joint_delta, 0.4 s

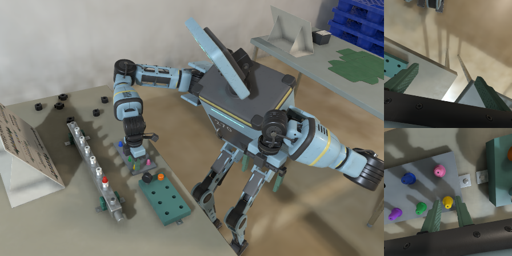R joints 135 44 -108 110 -84 78 -101, 491 -207 29, -1 0 -100, 27 96 0, 27. L joints 159 62 -92 120 121 -107 62, 382 290 257, 0 1 -100, 0 100 1, 110. Torso joints 321. Base. Camera 1110 589 994, -62 -51 -60, -68 73 8

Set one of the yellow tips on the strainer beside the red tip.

R500500500500500500500480
